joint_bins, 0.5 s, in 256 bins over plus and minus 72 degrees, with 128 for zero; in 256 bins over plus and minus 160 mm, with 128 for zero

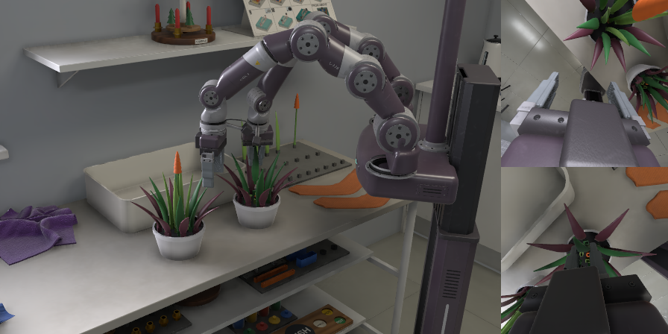R joints -18 39 15 95 -24 33 109, 475 -104 196, 7 -21 -97, -94 -34 0, 22. L joints 6 35 12 82 0 51 -6, 523 238 283, 0 0 -100, 0 -100 0, 94. Torso joints 798. Base. Camera 144 1649 922, 18 -90 -39, -98 -20 2

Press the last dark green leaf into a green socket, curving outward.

129 128 128 128 128 128 128 1 128 128 128 128 128 128 128 255 128 128 128 128
